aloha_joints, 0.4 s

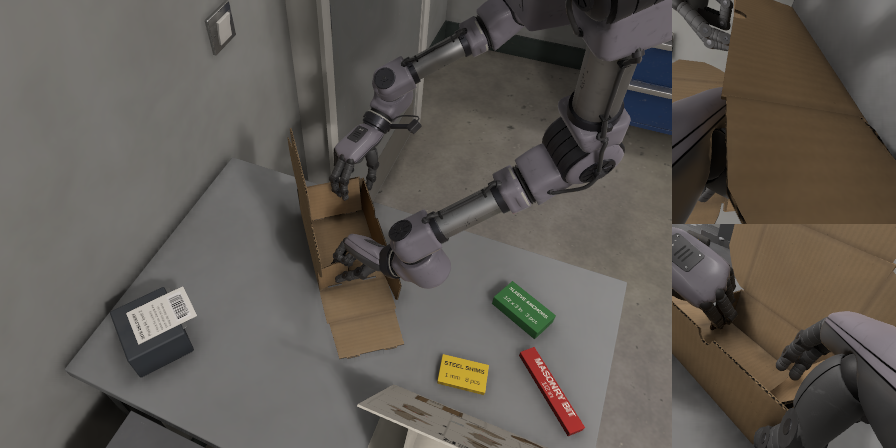R joints -32 0 99 64 -34 -66, 250 -128 64, 17 34 -92, 87 39 30, 58, tips 15 10 125, 24 83 126, 5 83 125, -11 41 66, -27 38 59. L joints -19 -11 80 66 -36 -150, 326 56 22, 69 0 -72, -13 99 -12, 0, tips 9 -39 124, 21 -50 125, 5 -50 124, -12 -44 55, -28 -41 51. Torso joints 777. Base. Camera 424 706 1012, -9 -62 -78, -98 21 -5
[-0.328, -0.184, 1.392, 1.146, -0.622, -2.624, 0.00, 0.009, -0.039, 0.124, 0.021, -0.050, 0.125, 0.005, -0.050, 0.124, -0.012, -0.044, 0.055, -0.028, -0.041, 0.051, -0.561, -0.005, 1.720, 1.109, -0.600, -1.157, 0.60, 0.015, 0.010, 0.125, 0.024, 0.083, 0.126, 0.005, 0.083, 0.125, -0.011, 0.041, 0.066, -0.027, 0.038, 0.059, 0.777, 0.000, 0.000, 0.000]

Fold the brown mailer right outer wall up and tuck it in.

[-0.313, -0.176, 1.337, 1.173, -0.623, -2.645, 0.00, 0.021, -0.076, 0.104, 0.019, -0.033, 0.116, 0.005, -0.035, 0.114, -0.012, -0.043, 0.056, -0.028, -0.041, 0.050, -0.544, -0.022, 1.714, 1.074, -0.563, -1.093, 0.60, 0.015, 0.010, 0.125, 0.024, 0.083, 0.126, 0.005, 0.083, 0.125, -0.012, 0.041, 0.065, -0.027, 0.038, 0.060, 0.776, 0.000, 0.000, 0.000]
